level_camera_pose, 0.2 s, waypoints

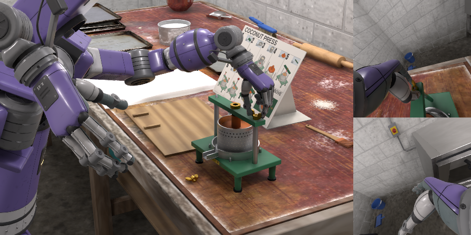R -87 354 770, 73 61 30, 10 34 -94, 96, tips 15 -12 123, 21 106 124, 4 106 125, -13 107 122. L 206 648 1515, 0 100 0, -78 0 62, 11, tips 19 -28 124, 15 -66 126, 6 -44 74, -10 -40 66. Base. Camera 1678, -1 40 92, 100 3 0
R478588442573561530510534406096t500500500i500500500m500500500r500500500 L552662629500600500422500562011t500500500i500500500m500500500r500500500 B500500500

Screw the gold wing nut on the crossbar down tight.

L551662628500600500422500563000t497484495i503516495m500500497r500500497
